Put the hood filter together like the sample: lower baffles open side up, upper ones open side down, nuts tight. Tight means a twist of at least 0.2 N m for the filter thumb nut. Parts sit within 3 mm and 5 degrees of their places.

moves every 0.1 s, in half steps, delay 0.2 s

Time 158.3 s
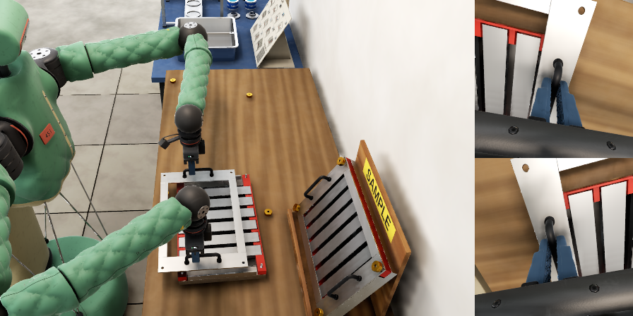C541 R476772451500600500489500599010e379717370 L466772538500600500489500599009e456713664

R545496509 L543496511
R547498509 L545500509e503506495
R541502508 L539502508e503506495
R529504506 L527504507e504510493
R514504503 L513502505e504512493
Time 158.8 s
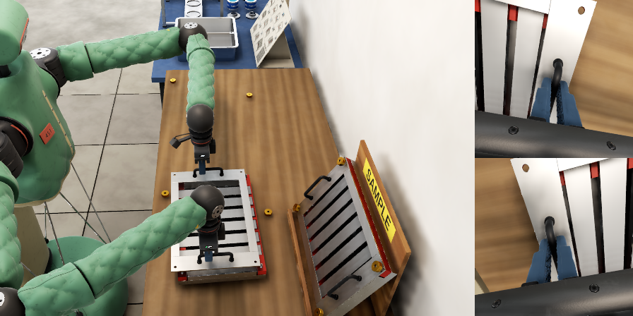C541 R487773453500600500488500599010e388716374 L477772539500600500489500599009e456714664

Le504508493
L498496502
hold
hold
R500498502 L499500504
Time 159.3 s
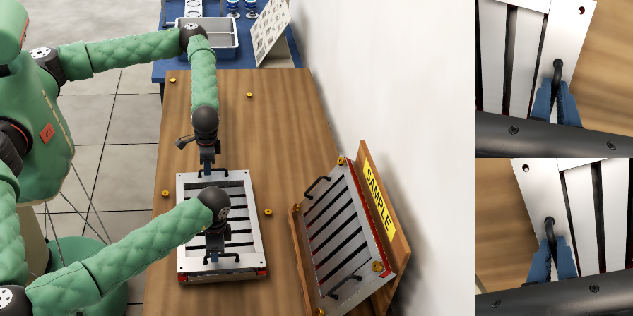C541 R489774453500600500489500599010e389716374 L479773540500600500489500599009e456714664

R500504502 L497504504
R498506502 L498508502
R498508502 L498508502
R498510502 L497508504
R498506502 L497506504
